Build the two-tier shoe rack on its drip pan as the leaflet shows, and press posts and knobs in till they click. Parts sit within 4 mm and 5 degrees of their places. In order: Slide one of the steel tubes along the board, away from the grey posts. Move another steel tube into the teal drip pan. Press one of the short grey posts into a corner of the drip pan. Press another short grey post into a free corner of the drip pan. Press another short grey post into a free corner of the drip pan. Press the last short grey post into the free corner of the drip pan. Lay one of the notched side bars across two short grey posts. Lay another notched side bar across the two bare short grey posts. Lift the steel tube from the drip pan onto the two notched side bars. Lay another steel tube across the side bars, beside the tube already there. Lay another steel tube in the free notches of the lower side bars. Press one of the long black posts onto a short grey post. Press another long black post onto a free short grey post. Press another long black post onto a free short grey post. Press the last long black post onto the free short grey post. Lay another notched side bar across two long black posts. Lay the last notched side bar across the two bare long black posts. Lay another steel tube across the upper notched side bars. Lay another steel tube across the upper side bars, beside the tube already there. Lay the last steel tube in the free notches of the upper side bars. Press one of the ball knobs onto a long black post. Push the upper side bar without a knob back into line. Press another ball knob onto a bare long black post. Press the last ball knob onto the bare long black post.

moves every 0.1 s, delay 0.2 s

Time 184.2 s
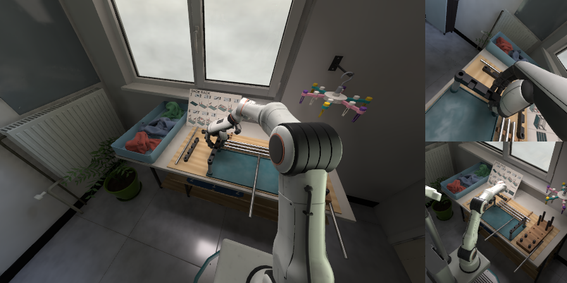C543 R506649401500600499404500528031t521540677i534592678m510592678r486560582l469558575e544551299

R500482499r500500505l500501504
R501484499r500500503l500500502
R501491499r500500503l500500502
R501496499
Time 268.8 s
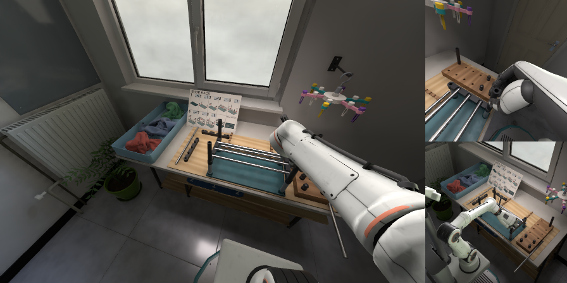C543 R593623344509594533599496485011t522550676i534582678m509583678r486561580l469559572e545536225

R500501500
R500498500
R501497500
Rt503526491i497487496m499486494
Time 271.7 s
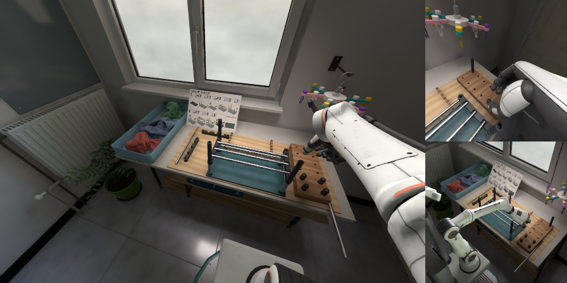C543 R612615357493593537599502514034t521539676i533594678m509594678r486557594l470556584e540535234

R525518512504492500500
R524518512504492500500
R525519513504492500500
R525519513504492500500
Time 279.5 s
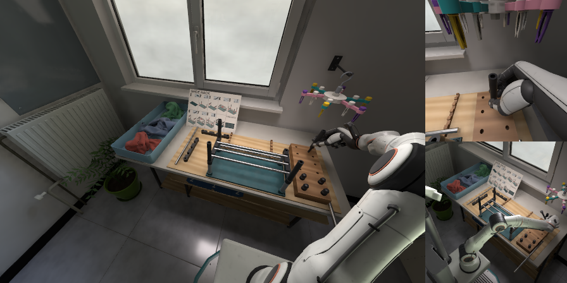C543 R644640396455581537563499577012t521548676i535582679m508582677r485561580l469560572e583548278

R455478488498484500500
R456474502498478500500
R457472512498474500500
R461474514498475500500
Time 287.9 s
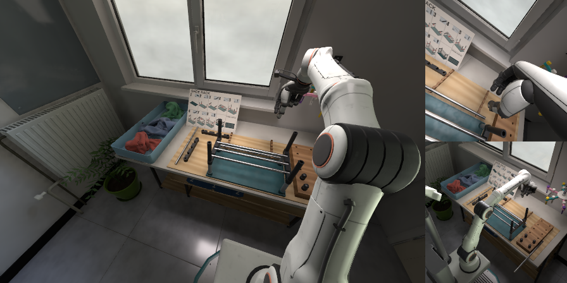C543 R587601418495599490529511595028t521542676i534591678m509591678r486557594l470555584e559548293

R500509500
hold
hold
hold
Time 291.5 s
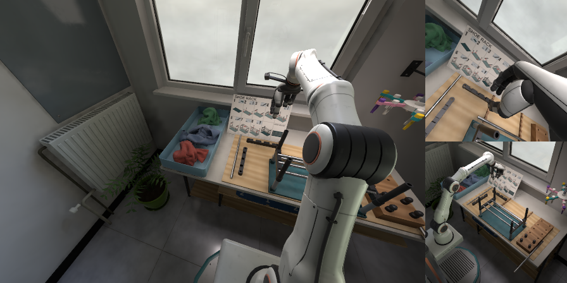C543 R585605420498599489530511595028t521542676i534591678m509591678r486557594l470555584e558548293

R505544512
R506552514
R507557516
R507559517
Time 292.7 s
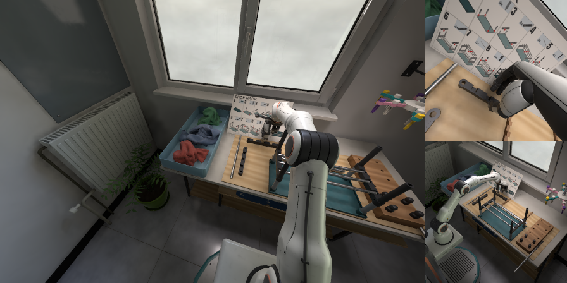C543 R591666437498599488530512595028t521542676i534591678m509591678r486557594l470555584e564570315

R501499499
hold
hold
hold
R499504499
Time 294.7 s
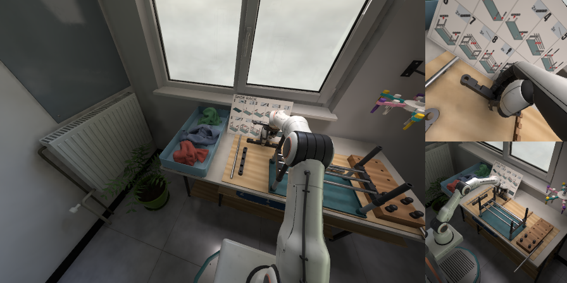C543 R591675438498599489530511595022t521544677i534588678m509588678r486557594l470555584e564572317

Rt501505499i500499500m500498499r500500499l500500499
Rt501510498i499498499m500497499r500500496l500500497
R500497499t501510497i499496498m500496498l501500496
R500487499r500500496l501501496
R500473499t500509498i499495499m500495498r500500496l501501496
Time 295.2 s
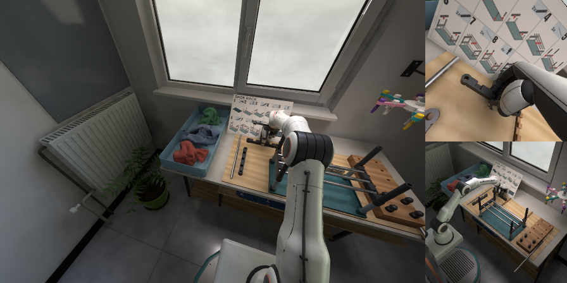C543 R591675438498599489530511595020t521546676i533588678m509587678r486557590l470555582e564572317

R500457499501501500500r500501496
R500448497500502500500r500501496l500501497
R500442495500503500500r500501496l500501497
R500440492499505500500
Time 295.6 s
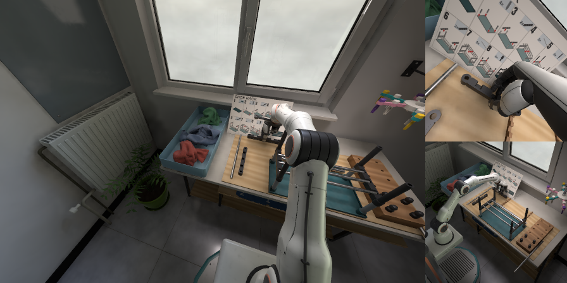C543 R591659437498599490532510594020t521546676i533587678m509587678r486558586l470557577e563566313

R500440487499508500500r500501496l500501497
R500441483499510500500
R500442477499514500500
R500445473499517500500r499502499l500501499
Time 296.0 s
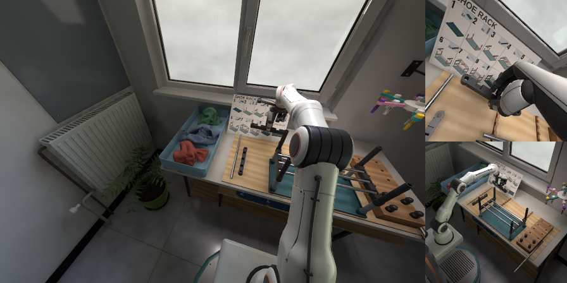C543 R591634432497599491542510590020t521546676i533587678m509587678r486558581l469558573e561558306

R499451467499521500500
R499457462499524500500
R499464459499526500500r500502499
R500472459498526500500
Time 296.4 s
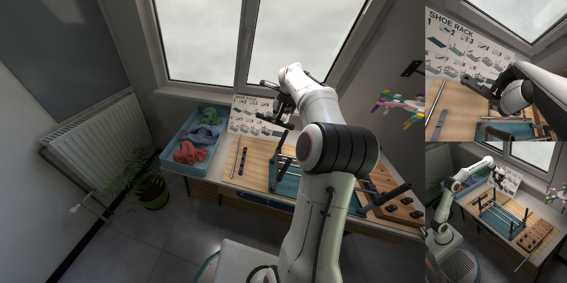C543 R591612419494600493568509573020t521546676i533587678m509587678r486560580l469559573e556548294

R500479459498526500500
R499483459498526500500
R499486459498526500500
R499488458497527500500
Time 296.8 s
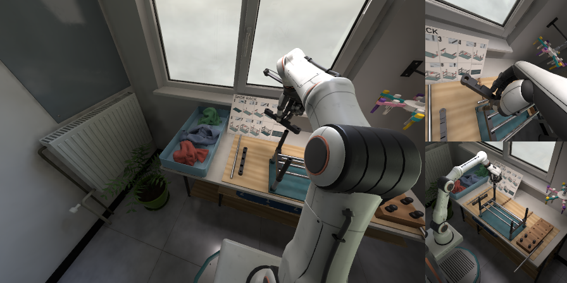C543 R590602402491600498591509541020t521546676i533587678m509587678r486561579l469559572e553542283

R499488458497526500500
R499488459498526500500
R499489460498525501500
R499492463498523501500
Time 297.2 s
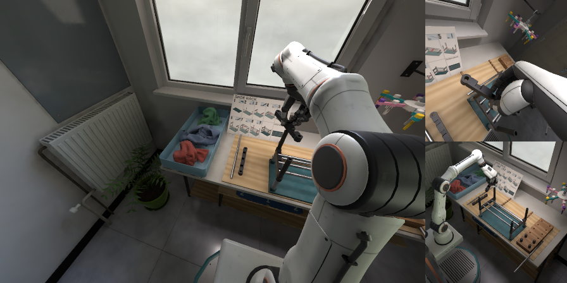C543 R590596385491600502600509502020t521546676i533587678m509587678r486561579l469559572e551539275

R500501471497518500500
R500510479497513500500
R500521488498508500500
R501527494
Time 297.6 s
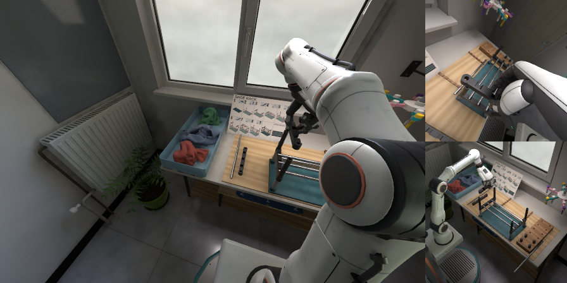C543 R590596372491600504596509474020t521546676i533587678m509587678r486561579l469559572e550537271

R501525498499501500500
R500516498
R500506498
hold
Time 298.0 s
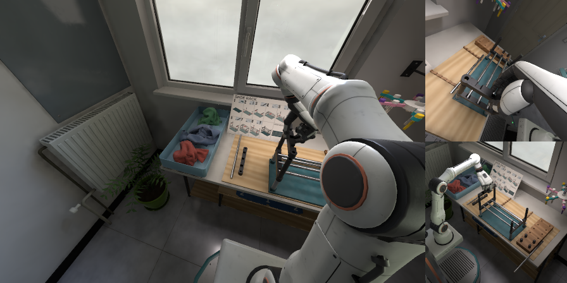C543 R590607371492600503595509471020t521546676i533587678m509587678r486561579l469559572e550537271

R500499499
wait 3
R500501498
R500503498500500499500
R500504498
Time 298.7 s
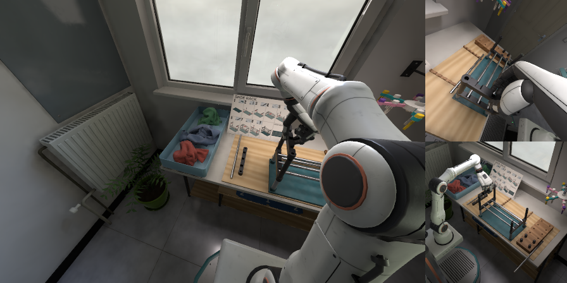C543 R590607371492600503595509471020t521546676i533587678m509587678r486561579l469559572e550537271

R499504499t499508498i500495499
hold
hold
hold
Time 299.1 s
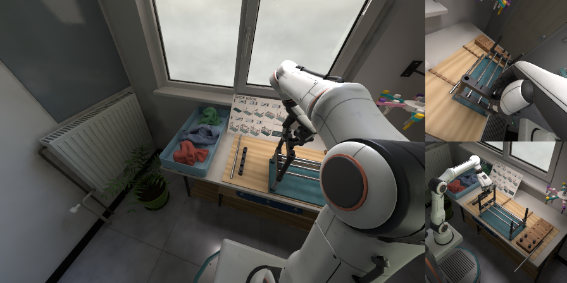C543 R590609371492600503595508471020t521546676i534587678m509587678r486561579l469559572e550537271

hold
hold
R501499498
R501499498499501500500
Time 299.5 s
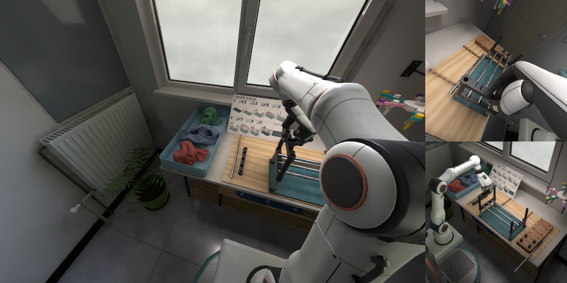C543 R589609371493600503595508471020t520546676i534587678m509587678r486561579l469559572e550537271

hold
hold
hold
Rt501509498
hold
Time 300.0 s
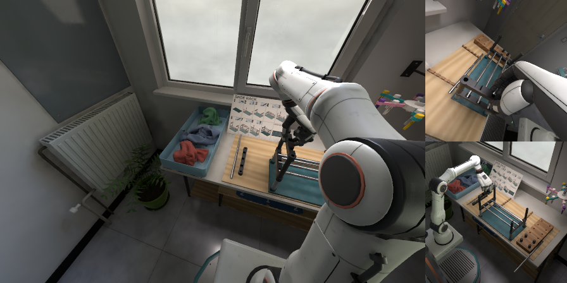C543 R590609371493600502595508470020t520546677i534586678m509587678r486561579l469559572e550537272

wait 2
R501499499500501500500
R501499499500502500500
hold
R500499499500501500500
R500499499500501500500
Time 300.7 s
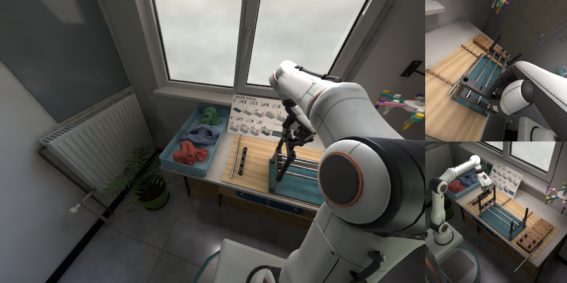C543 R590609371493600502595508468020t520545677i534586678m509587678r486561579l469559572e550537272

R500499499500501500500
hold
hold
Rt502509497
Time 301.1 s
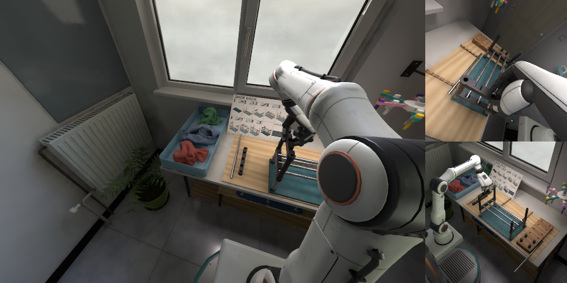C543 R590609371493600502594508467020t520545677i534586678m509587678r486561579l469559572e550538273

hold
hold
hold
R500500499t501507499i500497499m499496499
Rt500502500i500499500m500499500
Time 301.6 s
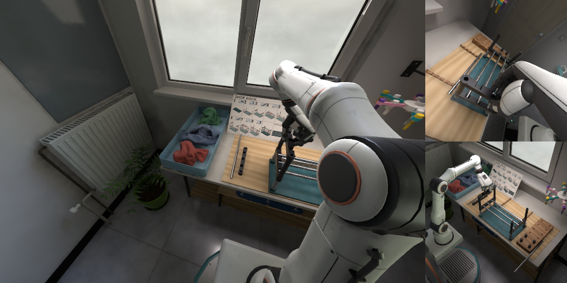C543 R590609371493600502594508467020t521546676i534586678m509587678r486561579l469559572e550538273

Rt500499500i500501500m500501500
Ri500502500m500502500
Rt500499500i500502500m500502500
Rt500498500i500503500m500503500
R501498499t500495500i500506500m500505500r500499502l500499502
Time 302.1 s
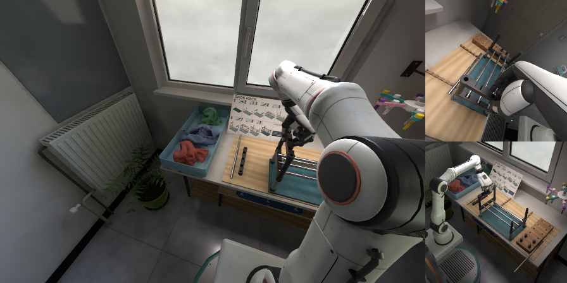C543 R590609371493600502594508467024t520544676i534588678m509589678r486561579l469559572e550538273

R501495499t501496500r500500505
R500482499r500497508l501497507
R499469499r500499504l501499504
R497462500r500496506l501498507
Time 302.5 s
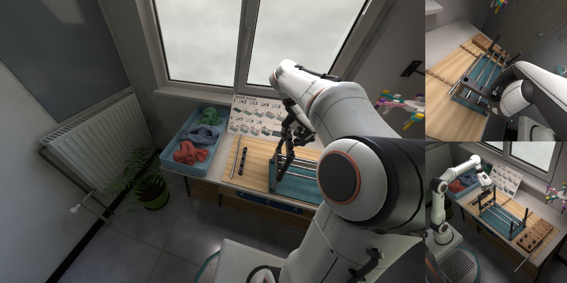C543 R590606371493600502594508467033t521539676i534594678m509594678r486560585l469557576e550538273

R494464502r500497505l501499506
R488477506l501498504
R481495510499499499500r500500503l501500502
R474517514499499498500r500501502
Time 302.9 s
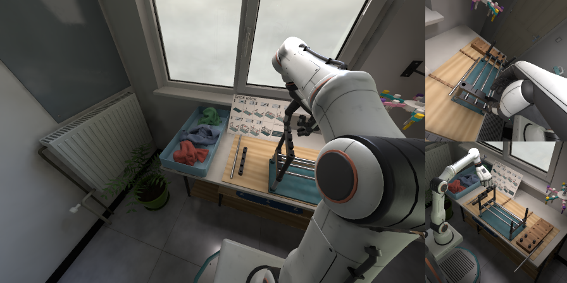C543 R587592372493600503594508467033t521539676i534594678m509594678r486556591l470555583e549538275

R468533517499499498500
R464544518499499498500
R463547519500499498500
R462549519500499498500
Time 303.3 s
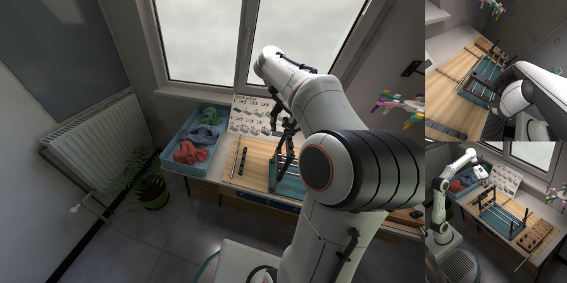C543 R574604379497600501595504468033t521539676i534594678m509594678r486557593l470555584e546541281

R463550519500499499500
R465551518500499499500
R469553516501499499500
R475556513501499499500
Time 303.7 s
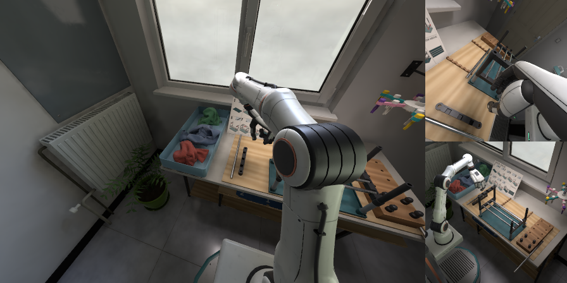C543 R558626388500600499595500469033t521539676i534594678m509594678r486557593l470555584e540547293

R482559509
R489560505
R495556502501499501500
R499544499
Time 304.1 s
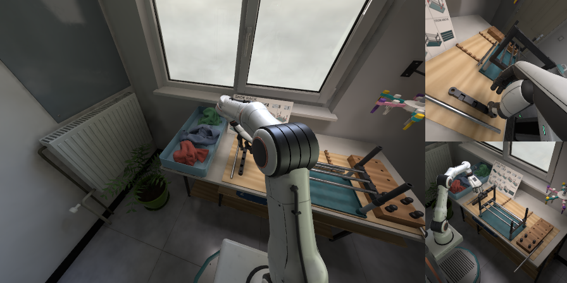C543 R549652393502600499595498470033t521539676i534594678m509594678r486557593l470555584e535555303

R501531498
R501515499
R501504499
hold
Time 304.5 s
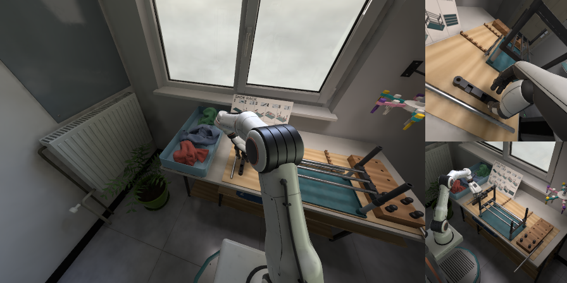C543 R549667393502600500596499471033t521539676i534594678m509594678r486557593l470555584e534558307

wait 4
R501499499
hold
R501499499
hold
hold
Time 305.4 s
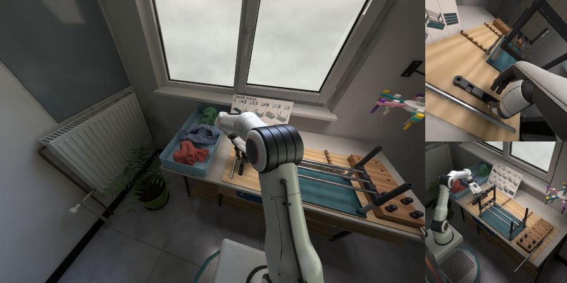C543 R549667393501600500596499471033t521539676i534594678m509594678r486557593l470555584e534558307

R500505498
R500511498
R500513498
R501511498
R501509498
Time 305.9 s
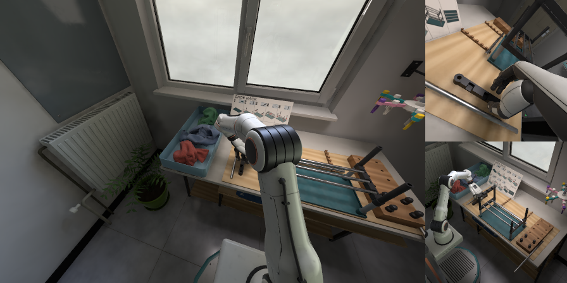C543 R549671393501600500596499471033t521539676i534594678m509594678r486557593l470555584e534559308

R501507499
hold
hold
hold
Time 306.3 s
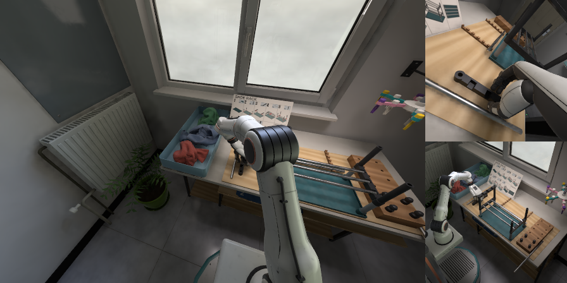C543 R549675393501600500596499471033t521539676i534594678m509594678r486557593l470555584e534561309

R500499499
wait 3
R501499499t500504500i500494500m500495500
R501499500
Rt500504500i499494500m500495500
Rt500504500i499494500m500495500
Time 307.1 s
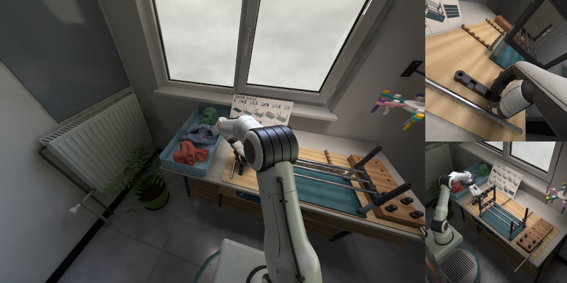C543 R549674393501600500596499471028t521541676i534591678m509591678r486557593l470555584e534561309

R501499499i500494500m500495500
Rt500499500i500499500m500494500
Rt500503499i500498499m500499499
Rt501508498i499497498m500499498r500501498l500500498
